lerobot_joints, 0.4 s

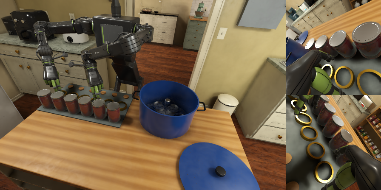R joints 78 69 -94 116 75 -42 8, 441 -225 74, -1 0 -100, 73 68 -1, 96, tips 15 -8 124, 23 103 125, 6 103 125, -10 41 66, -21 39 59. L joints 95 6 -113 106 67 -98 146, 422 24 75, 0 1 -100, -73 -68 -1, 95, tips 15 8 124, 23 -101 126, 6 -104 125, -10 -40 66, -21 -39 60. Torso joints 465. Base. Camera 995 482 596, -77 -21 -60, -30 95 5
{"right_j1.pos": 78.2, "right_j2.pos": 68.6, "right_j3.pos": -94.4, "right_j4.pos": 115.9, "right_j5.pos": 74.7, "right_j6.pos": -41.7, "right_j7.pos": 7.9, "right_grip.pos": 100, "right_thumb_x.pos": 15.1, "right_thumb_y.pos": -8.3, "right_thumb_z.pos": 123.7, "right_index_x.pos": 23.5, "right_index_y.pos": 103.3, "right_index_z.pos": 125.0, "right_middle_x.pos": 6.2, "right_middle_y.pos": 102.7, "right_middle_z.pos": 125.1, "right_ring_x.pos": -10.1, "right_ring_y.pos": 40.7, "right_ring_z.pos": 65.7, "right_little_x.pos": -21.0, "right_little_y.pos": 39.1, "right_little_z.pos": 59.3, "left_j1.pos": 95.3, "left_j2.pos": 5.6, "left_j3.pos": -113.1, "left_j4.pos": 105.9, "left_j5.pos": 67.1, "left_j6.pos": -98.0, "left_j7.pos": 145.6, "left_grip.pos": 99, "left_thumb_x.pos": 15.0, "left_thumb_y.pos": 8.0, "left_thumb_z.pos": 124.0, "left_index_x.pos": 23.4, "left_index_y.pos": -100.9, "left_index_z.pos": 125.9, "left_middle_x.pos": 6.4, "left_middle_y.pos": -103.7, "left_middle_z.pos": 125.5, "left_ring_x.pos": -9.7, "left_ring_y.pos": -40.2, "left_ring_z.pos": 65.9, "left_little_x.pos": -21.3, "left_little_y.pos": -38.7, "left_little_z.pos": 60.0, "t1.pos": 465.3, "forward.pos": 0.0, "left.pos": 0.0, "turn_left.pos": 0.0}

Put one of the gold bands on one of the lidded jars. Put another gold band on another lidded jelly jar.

{"right_j1.pos": 72.7, "right_j2.pos": 66.4, "right_j3.pos": -96.5, "right_j4.pos": 112.6, "right_j5.pos": 68.7, "right_j6.pos": -35.8, "right_j7.pos": 9.5, "right_grip.pos": 92, "right_thumb_x.pos": 15.2, "right_thumb_y.pos": -4.8, "right_thumb_z.pos": 125.2, "right_index_x.pos": 23.5, "right_index_y.pos": 98.0, "right_index_z.pos": 125.2, "right_middle_x.pos": 6.2, "right_middle_y.pos": 97.9, "right_middle_z.pos": 125.1, "right_ring_x.pos": -10.1, "right_ring_y.pos": 39.7, "right_ring_z.pos": 65.7, "right_little_x.pos": -21.0, "right_little_y.pos": 39.1, "right_little_z.pos": 60.3, "left_j1.pos": 90.6, "left_j2.pos": 3.8, "left_j3.pos": -117.7, "left_j4.pos": 102.6, "left_j5.pos": 62.7, "left_j6.pos": -94.6, "left_j7.pos": 147.6, "left_grip.pos": 90, "left_thumb_x.pos": 14.6, "left_thumb_y.pos": 4.8, "left_thumb_z.pos": 124.1, "left_index_x.pos": 23.6, "left_index_y.pos": -99.7, "left_index_z.pos": 125.7, "left_middle_x.pos": 6.4, "left_middle_y.pos": -98.2, "left_middle_z.pos": 125.5, "left_ring_x.pos": -9.7, "left_ring_y.pos": -40.3, "left_ring_z.pos": 65.9, "left_little_x.pos": -21.2, "left_little_y.pos": -38.7, "left_little_z.pos": 60.0, "t1.pos": 466.8, "forward.pos": 0.0, "left.pos": 0.0, "turn_left.pos": 0.0}
